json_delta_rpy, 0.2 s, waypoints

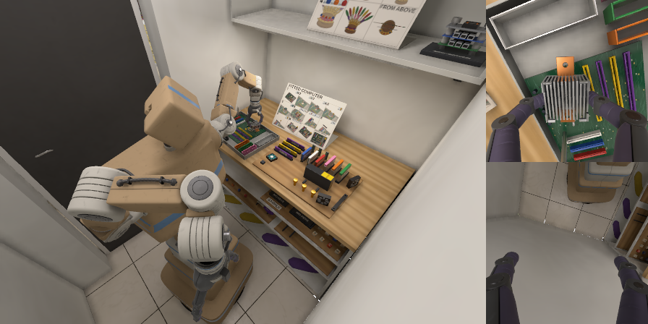R 404 -243 379, 0 0 -100, 0 100 0, 126, tips 0 -74 146, 0 74 147. L -65 718 88, 0 -1 -100, -56 -83 1, 49, tips 0 33 146, 0 -33 146. Base. Camera 560 -347 953, -40 59 -70, 84 54 -3

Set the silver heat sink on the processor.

{"right": {"position": {"x": -0.1, "y": -0.2, "z": 0.2}, "rotation": {"roll": 0.0, "pitch": -0.1, "yaw": 0.0}}, "left": {"position": {"x": -31.7, "y": 23.4, "z": -8.5}, "rotation": {"roll": 0.5, "pitch": 0.2, "yaw": 12.5}, "grip": 0.27, "thumb": {"thumb_x": 0.0, "thumb_y": -25.6, "thumb_z": -8.0}, "index": {"index_x": 0.0, "index_y": 36.9, "index_z": -12.9}}, "base": {"forward": 0.0, "left": -0.1, "turn_left": 0.0}}
